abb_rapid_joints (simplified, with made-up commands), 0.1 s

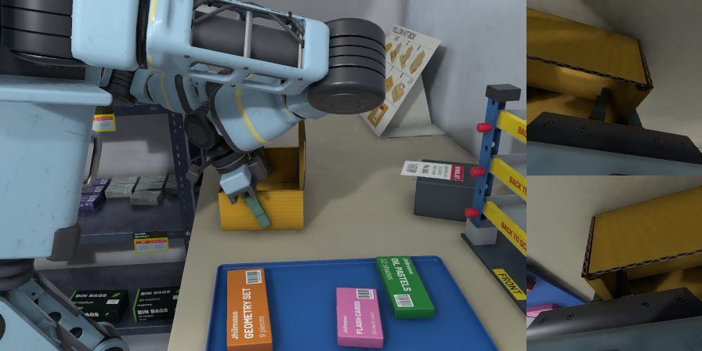R joints 97 26 -119 123 45 -89 146, 359 -148 25, 33 -25 -91, 60 80 1, 9. L joints 67 23 -70 98 41 -75 31, 492 32 36, 30 -25 -92, 60 80 -2, 23. Torso joints 459. Base. Camera -72 -806 454, 50 77 -40, 82 -56 -5
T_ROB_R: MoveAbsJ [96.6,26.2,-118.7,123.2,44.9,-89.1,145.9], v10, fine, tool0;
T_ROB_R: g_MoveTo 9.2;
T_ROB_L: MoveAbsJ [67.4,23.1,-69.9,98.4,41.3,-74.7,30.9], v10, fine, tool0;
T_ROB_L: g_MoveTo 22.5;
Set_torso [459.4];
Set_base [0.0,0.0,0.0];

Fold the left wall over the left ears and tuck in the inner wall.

T_ROB_R: MoveAbsJ [96.3,26.1,-119.2,122.6,44.3,-88.6,145.8], v60, fine, tool0;
T_ROB_R: g_MoveTo 5.5;
T_ROB_L: MoveAbsJ [67.4,22.7,-70.6,97.0,40.1,-74.8,30.8], v100, fine, tool0;
T_ROB_L: g_MoveTo 12.5;
Set_torso [458.3];
Set_base [0.1,0.1,0.0];
